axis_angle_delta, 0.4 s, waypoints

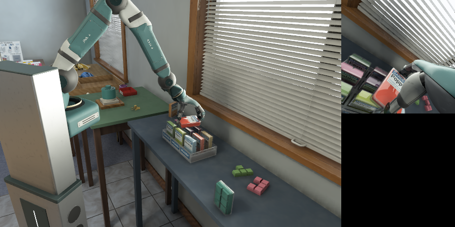R 409 -386 162, 2 0 -100, 64 -77 2, 91, tips 15 -11 123, 21 95 126, 4 95 125. Base. Camera -582 -727 643, 84 37 -39, 41 -91 2

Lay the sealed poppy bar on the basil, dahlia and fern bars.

position: 7.5 6.7 -1.3; rotation: -0.01 0.01 1.00 11.2; gripper: 7.7; thumb: 0.0 3.2 0.4; index: 0.0 -1.6 0.1; middle: 0.0 -1.8 -0.1
